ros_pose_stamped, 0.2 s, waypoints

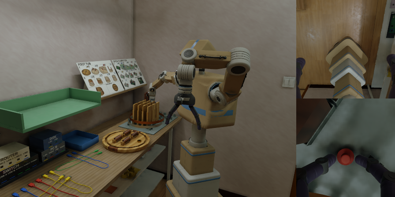R 87 -794 36, -4 -20 -98, -98 20 0, 30, tips 0 -23 146, 0 23 147. L 335 400 376, 0 0 -100, 77 -64 0, 126, tips 0 75 146, 0 -74 147. Base. Camera 766 1233 716, -29 -93 -24, -95 30 2
right_pose: {position: {x: 0.0873, y: -0.7938, z: 0.0355}, orientation: {x: 0.629, y: -0.770, z: 0.066, w: 0.080}}
right_gripper: {position: 0.0295}
right_thumb: {thumb_x: 0.0000, thumb_y: -0.0233, thumb_z: 0.1457}
right_index: {index_x: 0.0000, index_y: 0.0228, index_z: 0.1467}
left_pose: {position: {x: 0.3348, y: 0.4002, z: 0.3760}, orientation: {x: 0.906, y: 0.423, z: 0.002, w: 0.000}}
left_gripper: {position: 0.1261}
left_thumb: {thumb_x: 0.0000, thumb_y: 0.0746, thumb_z: 0.1460}
left_index: {index_x: 0.0000, index_y: -0.0740, index_z: 0.1466}
base: {forward: 0.0000, left: 0.0000, turn_left: 0.000}

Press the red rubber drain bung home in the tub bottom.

right_pose: {position: {x: 0.0873, y: -0.7939, z: 0.0357}, orientation: {x: 0.629, y: -0.770, z: 0.066, w: 0.080}}
right_gripper: {position: 0.0233}
right_thumb: {thumb_x: 0.0000, thumb_y: -0.0193, thumb_z: 0.1457}
right_index: {index_x: 0.0000, index_y: 0.0178, index_z: 0.1467}
left_pose: {position: {x: 0.3348, y: 0.4002, z: 0.3759}, orientation: {x: 0.906, y: 0.423, z: 0.002, w: 0.001}}
